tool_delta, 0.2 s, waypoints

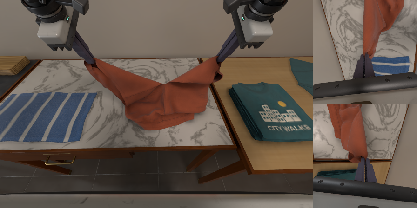R 239 242 410, -1 93 38, -2 -38 93, 4. L -242 241 399, -1 93 38, 2 38 -93, 3. Base. Head 0 52. Camera 684, 0 79 62, 100 0 0

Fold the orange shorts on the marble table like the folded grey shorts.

R500516558504500500498 L500484559496501500503 B500500500 E500499
